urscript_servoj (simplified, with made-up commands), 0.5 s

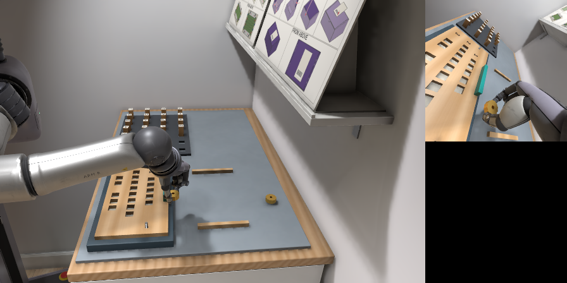R joints 113 98 73 98 -65 -71 -51, 408 -389 85, 0 0 -100, 67 75 0, 12, tips 13 23 104, 13 58 105, 5 38 53, -9 35 47. Torso joints 754. Base. Camera 250 -996 552, 34 82 -47, 93 -37 3
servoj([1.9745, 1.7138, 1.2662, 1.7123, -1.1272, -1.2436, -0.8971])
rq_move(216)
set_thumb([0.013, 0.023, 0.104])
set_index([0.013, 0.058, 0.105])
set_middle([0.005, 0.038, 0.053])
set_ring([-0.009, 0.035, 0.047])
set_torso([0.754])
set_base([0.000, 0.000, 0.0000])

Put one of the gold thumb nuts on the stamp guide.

servoj([1.9944, 1.8814, 1.3017, 1.6964, -1.0791, -1.4841, -1.1998])
rq_move(255)
set_thumb([0.014, 0.033, 0.101])
set_index([0.014, 0.047, 0.102])
set_middle([0.005, 0.037, 0.053])
set_ring([-0.009, 0.035, 0.048])
set_base([0.000, 0.000, 0.0001])
